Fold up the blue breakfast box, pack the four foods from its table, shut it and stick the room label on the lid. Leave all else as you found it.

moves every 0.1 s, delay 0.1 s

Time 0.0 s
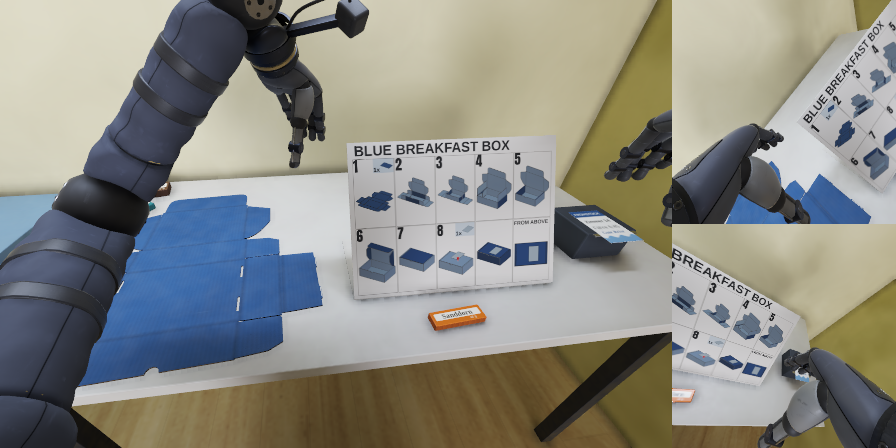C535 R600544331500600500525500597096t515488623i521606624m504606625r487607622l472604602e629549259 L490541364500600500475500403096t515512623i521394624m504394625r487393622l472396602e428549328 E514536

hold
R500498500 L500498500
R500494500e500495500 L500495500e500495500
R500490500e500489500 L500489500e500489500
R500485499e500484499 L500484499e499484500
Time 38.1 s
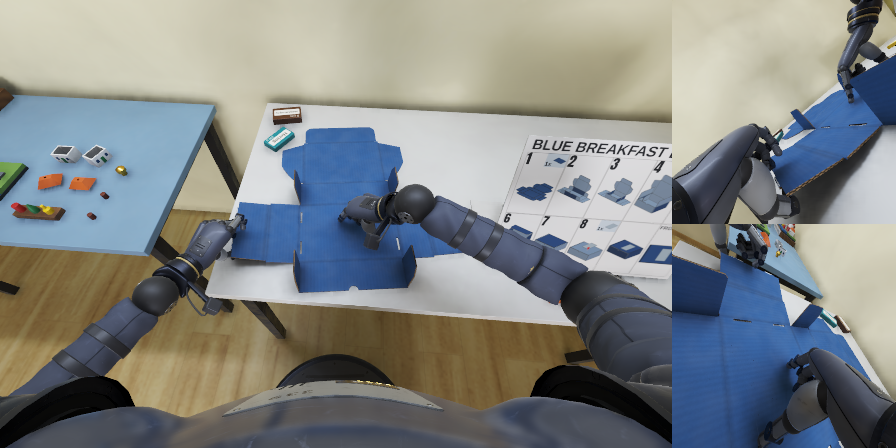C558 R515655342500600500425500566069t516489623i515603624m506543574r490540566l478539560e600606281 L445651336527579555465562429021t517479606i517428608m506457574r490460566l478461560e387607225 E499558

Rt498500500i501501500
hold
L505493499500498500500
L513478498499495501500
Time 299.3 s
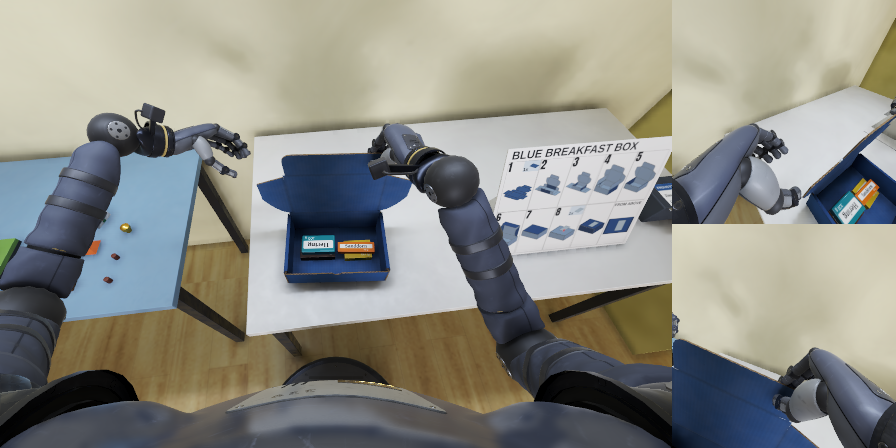C558 R522609357465583544499453588000t516538624i521552626m504551625r487550622l472551610e580626258 L446618367565574484475500403050t515486624i520421625m504420625r487420622l473418609e391602276 E500558

R500517485520500500500t505536479i499475487m501489494r501493496
R500521488519500501500i499474486m501488493r502491495
R500526491519500501500t504534480i498475488m500489494r502492496
R499530495518500500500r502493497
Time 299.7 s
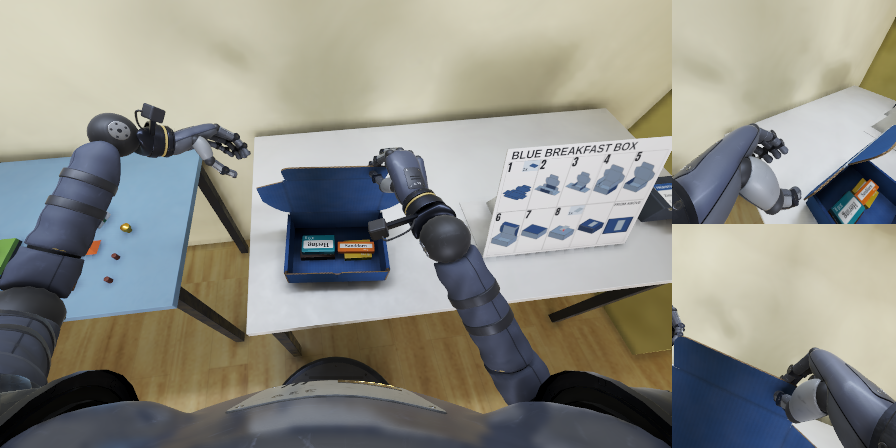C558 R522612351464561570499424565000t518542622i522554626m508553625r487551623l472549609e577629237 L446618367565574484475500403050t515486624i520421625m504420625r487420622l473418609e391602277 E500558

R499534499518501500500
R499536502517501500500
R499537504516501500500
R499534505517500501500
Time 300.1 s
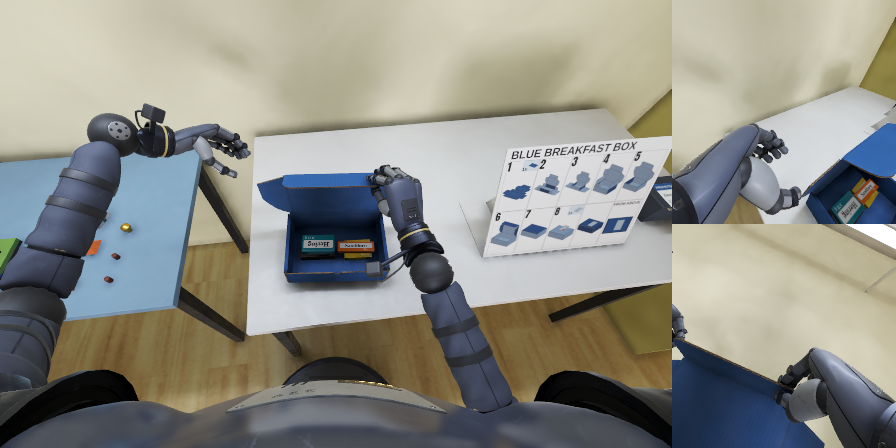C558 R522619350464540584498409542000t516541623i522553626m505555626r487556624l472549609e561630224 L446618367565574484475500403050t515486624i520421625m504420625r487420622l473418609e392602276 E500558

R498533506516500501500e472502509
R498533508514500501500e487503517
R499528508506500501500r502487494e498502514
R499520506495500501500t503527486i497480491m500487494r501490496
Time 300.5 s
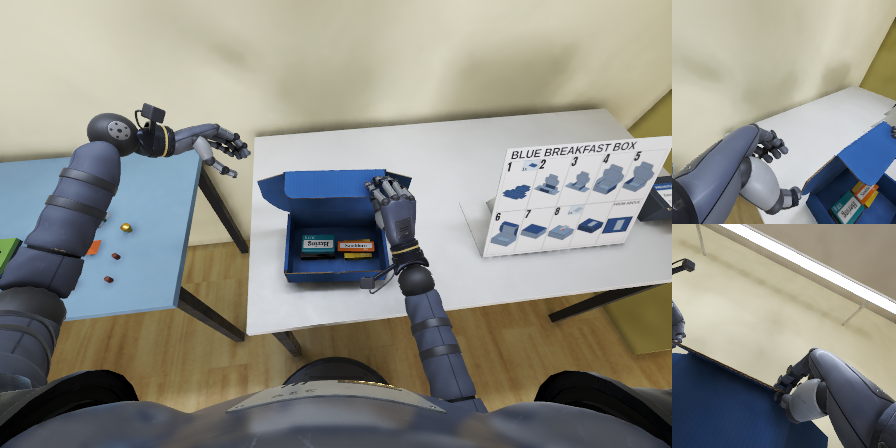C558 R522624352464511593499401511000t516541623i522554627m505558627r487558625l472549609e553631230 L446618367565574484476500403050t515486624i520421625m504420625r487420622l473418609e391602277 E500558

R499507502481499500500t501509496i499492497m500495498r500496499
R499495499470499499500t500499500i499500500m500499500r500499500l500501500
R499486499467499499500t500497500i499501499m500500499r501500499l500503500
R499479501468500500500t501500500i500499499m500499499r501498499l500502500
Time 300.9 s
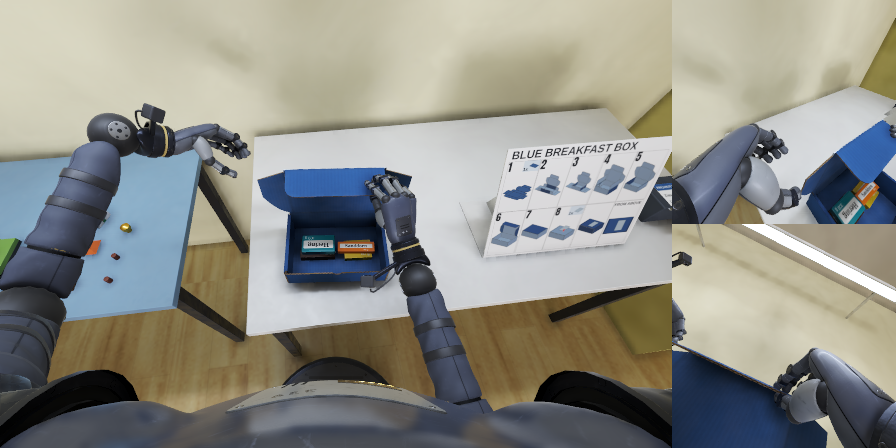C558 R522622351465534587499407536005t515539623i522557627m505560628r486561626l472550609e562630225 L446618367565574484475500403050t515486624i520421625m504420625r487420622l473418609e391602276 E500558

R499475506469500500500t501499500i500500499m500501499r501500499l500502500
R501473507472500500500t500495500i500506499m500505499r501505499l500507500
R513470499478500499500t500485501i500517500m500512499r501508498l500521500
R525468491483498500500t500493501i499506499m499503499r500503498l500509500
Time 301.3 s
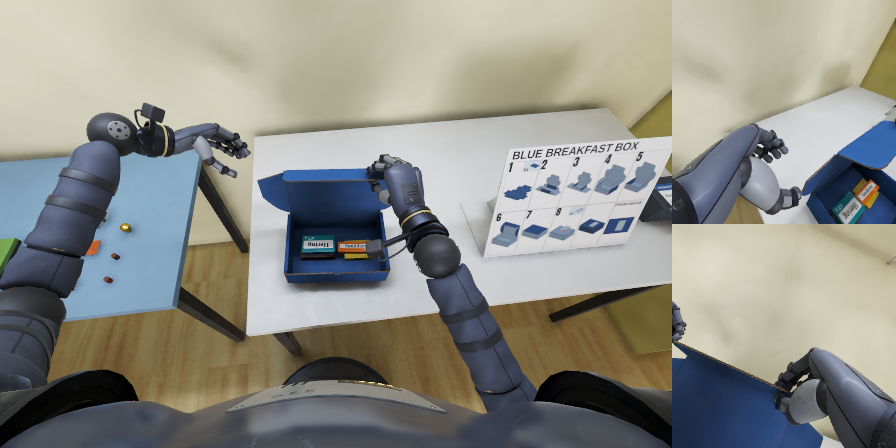C558 R523612351465567565499430571011t516535623i522560626m506563626r488563624l472556609e580628241 L446618367565574483476500403050t515486624i520421625m504420625r487420622l473418609e391601275 E500558

R533478497482495503500t500489501i499508499m499507500r499508498l500512500
R537492509478492505500t499485501i499511500m499512500r499514499l500513500
R537507522476489507500t499487500i500512500r500511500l500513500
R534516529476487508500i500507500r500507500l501510499e541464532
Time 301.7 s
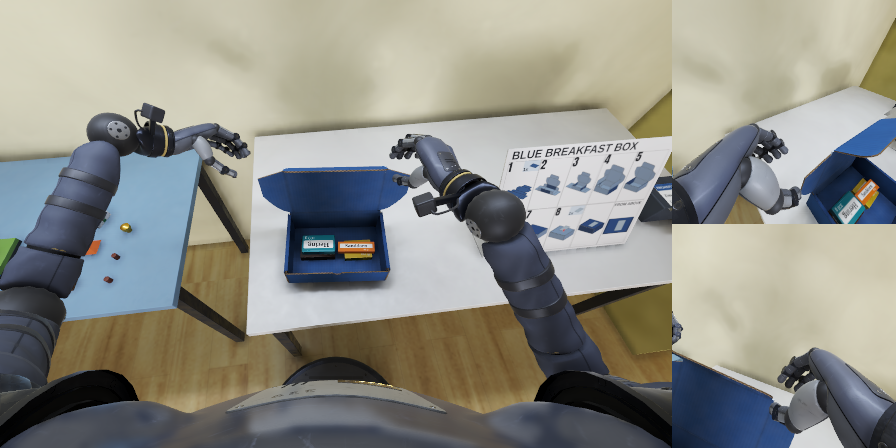C558 R536605352456581539494454589042t515518625i521575626m504576626r487576622l472575610e603615256 L446618367565574484476500403050t515486624i520421625m504420625r487420622l473418609e391601276 E500558

R532520531477487509500t500498500e525469531
R531520531477488510500e512475533
R530520530478489510500e499482537
R528519527479489509500
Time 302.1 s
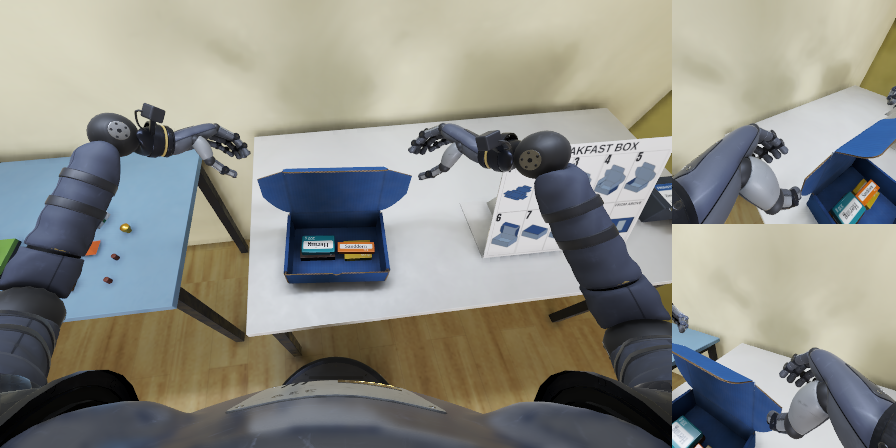C558 R552616365439579495479490597050t515514624i521579626m504580626r487580622l473582609e610604271 L446619367565574484476500403050t515486624i520421625m504420625r487420622l473418609e391602276 E500558

R517512518486492506500
hold
R500501499
hold
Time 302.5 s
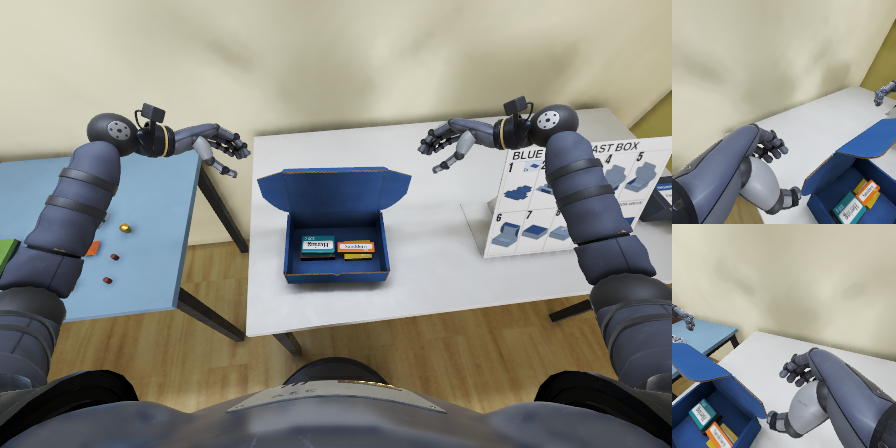C558 R556618368436574481472500596050t515514624i521579626m504580626r487580622l473582609e607602278 L446619366565574483476500403050t515486624i520421625m504420625r487420622l473418609e391601275 E500558

hold
hold
R500501502
hold
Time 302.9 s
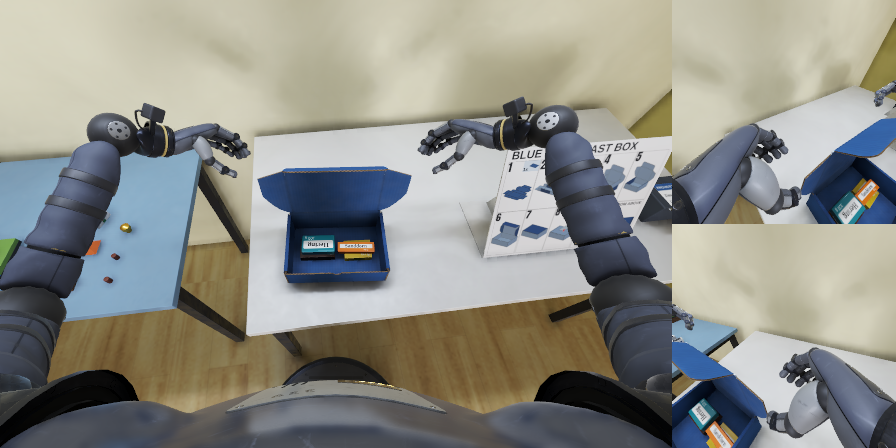C558 R556619369436574481472500596050t515514624i521579626m504580626r487580622l473582609e607602278 L446619367565574483475500403050t515486624i520421625m504420625r487420622l473418609e391601275 E500558

R500500500 L500500500
R500500500
hold
hold
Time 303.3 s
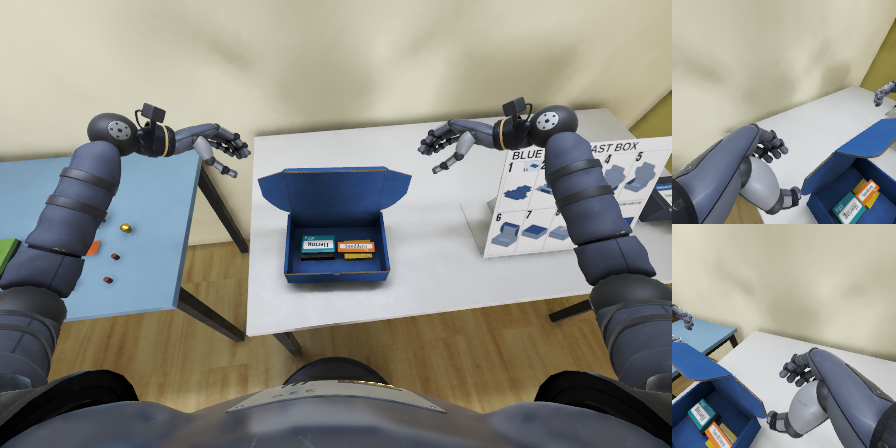C558 R557619369436575481472500596050t515514624i521579626m504580626r487580622l473582609e607602278 L446619367565574483475500403050t515486624i520421625m504420625r487420622l473418609e392602276 E500558

R490511496t500502500i500499500m500498500r500498500l500498500 L509511496t500498500i500501500m500501500r500502500l500502500
R481521492t500505500i500496500m500495500r500496500l500495500 L519521493t500493500i500504500m500502500r500506500l500506500
R480523491t500506500i500495500m500495500r500495500l500494500 L520523493t500495500i501505500m500505500r500505500l500506500
R483519494t500505500i500495500m500495500r500495500l500494500 L517519495t500496500i501505500m500509500r500505500l500506500
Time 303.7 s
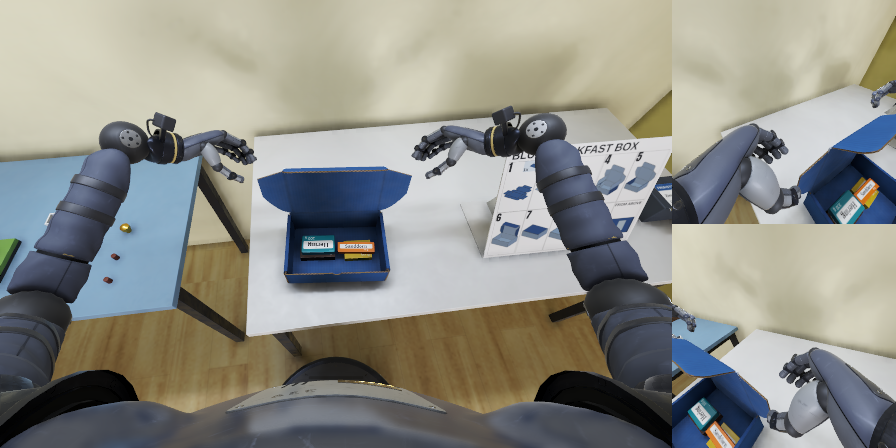C558 R551624367436575481472500596044t515517624i521577626m504576626r487577622l473578609e605605276 L452624365565574483475500403044t515482624i521423625m504422625r487424622l473422609e394605274 E500558

R483519495t500504500i500495500m500495500r500495500l500494500 L517518496t500497500i500505500m500505500r500506500l500506500
R485517495t500508500i500491500m500491500r500491500l500491500 L515517496t500493500i500508500m500508500r500509500l500509500
R491510496500501500500t500511500i500488500m500489500r500489500l500495500 L509511497500499500500t500489500i500511500m500508500r500506500l500505500
R497503498500502500500t500504499i500497499m500498499r500493500l500495500 L503503498500498500500t500496500i500505500m500506500r500506500l500505500
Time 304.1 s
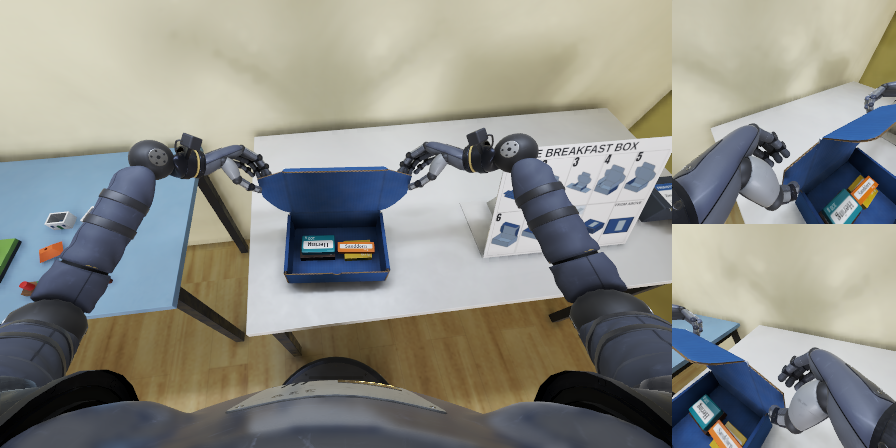C558 R545632365436574481472500596028t515525625i521568626m504568626r487568622l473569609e602609274 L458632363565574483476500403029t515476624i521432625m504431626r487433622l473431609e397608272 E500558

R500500498500502500500t500502500i500497500m500497500 L500500498500497500500t500496500i500506500m500506500r500506500l500504500
R501500498500503500500t500503500i500495500m500495500r500494500l500495500 L499500498500497500500t500496500i500505500m500506500r500506500l500504500
R501500498500504500500i500496500m500495500l500495500 L499499498500497500500i500506500m500506500r500506500l500504500
R500500497500505500500t500505500i500494500m500494500r500494500l500495500 L500499497500495500500t500496500i500506500m500506500r500506500l500504500
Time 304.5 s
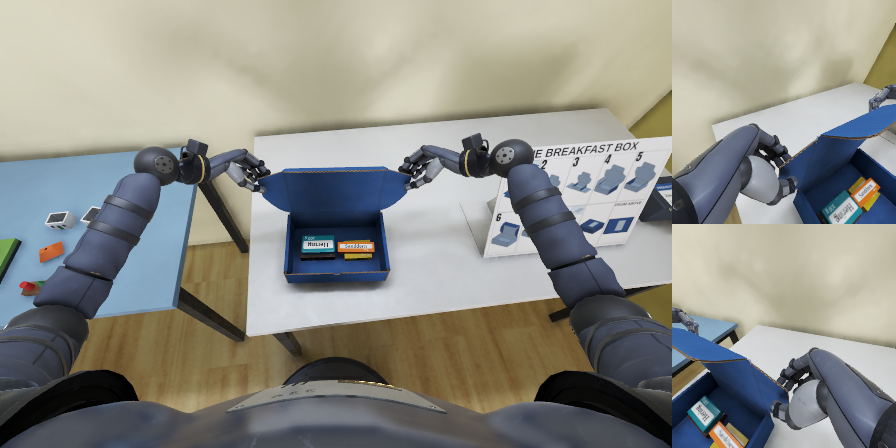C558 R544632364435574484476500597016t515530624i521561626m504561626r487561622l472564609e603609272 L459633363566574486480500402014t515469624i521440626m504440626r487440622l473436609e396609270 E500558

R499500492500511500500t500505500i500495500m500495500r500494500l500495500 L501500492500488500500t500496500i500506500m500506500r500506500l500504500
R499499488500518500500t500505500i500495500m500495500r500494500l500495500 L503500487500482500500t500496500m500506500r500506500l500504500
R497499484500521500500t500505500i500494500m500494500r500495499l500495500 L505499484501480500500t500495500i500500499m500505499l500504500
R495499483500521500500t500505500i500494500m500495500l500495500 L507499484501479500500t500495500m500502499l500504500
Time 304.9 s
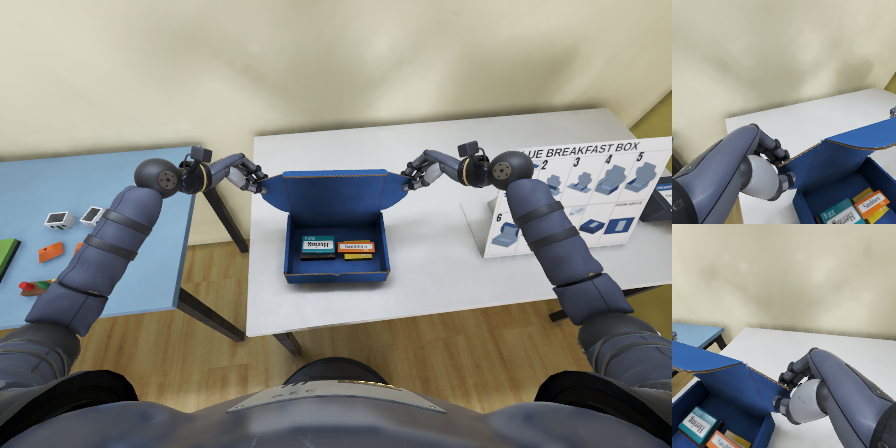C558 R544632361433575498497500600004t515536624i521556626m504556626r487553622l472558609e605613262 L459632359567574500500500400003t515464624i521445626m504447626r487447622l473441609e395612260 E500558

R492499485500521500500t500505500m500500499l500496500 L509499485500479500500t500495500l500504500
R490500487500521500500t501506498i499496498m500498498l500494500 L510499487500479499500t501493497i499505499m500502499r500503499l500507500
R489500487500521500500t502513495i499493497m500496498r501498499 L511500489500478499500t502486494i499509497m500505498r501505498
R487500488500522501500t503519492i499490495m500493497r501496499 L513500489499478500500t504481492i499511496m500507497r501506497l500504500
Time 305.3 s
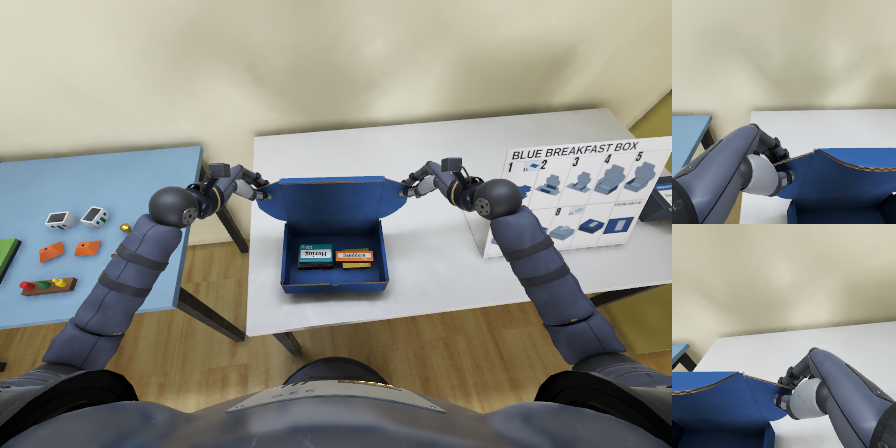C558 R541632355437575519529500596000t514538625i521552626m504554625r487553622l472551609e596621251 L462632354563574522532501405000t514462624i521447625m504447626r487447623l472448609e407622249 E500558

R484500489500521501500r501495498 L516500489499479500500r501507497l501501500
R481500490500521501500t504518493i499488495m501493497 L519500491500479499500r501505498l501501500
R480501492499521501500i499485494e447516489 L521501494500479499500t504484494i500512496r501502499e547514493
R479502495499521500500i499485495m500496499r500500501e459510497 L522501496500479499500i500513495e534508503
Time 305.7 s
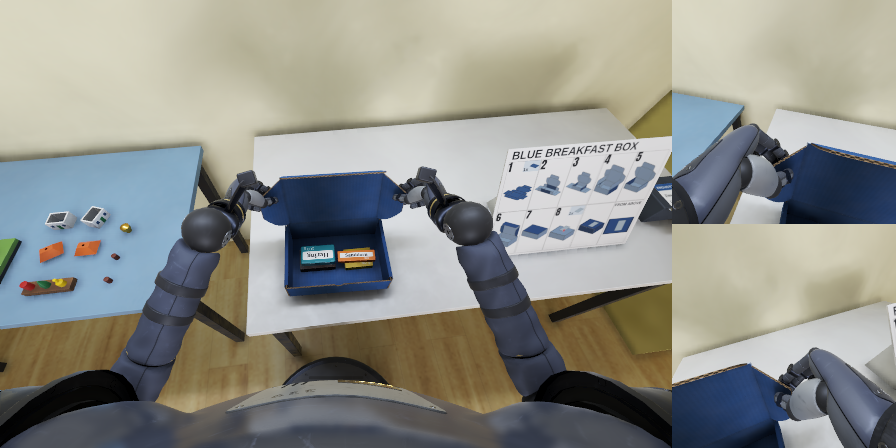C558 R537631352446574540559499581000t516540624i521555626m504551624r488549620l472549609e575630244 L466632350552574542562500421000t514460623i520445625m503448625r488451621l473450609e427630243 E500558

R478502497499520500500t500518492m500498499r500501501e471505505 L522501498499479500500e527504510
R480502498499517501500t499514495i498487496m500499500e483502511 L520501500499483499500t502489495i499510496m501504498e518502516
R494503501499501501500t499504499i499494498r500499499e517496512 L508501502500499499500t499496499i499504499m500501500e484496514
R508504504499483500500t499498500i500498499m500499499r500500499l500501500e547490509 L494502504500516500500t498501500i500501500m500499500r500499500l500499500e454490508
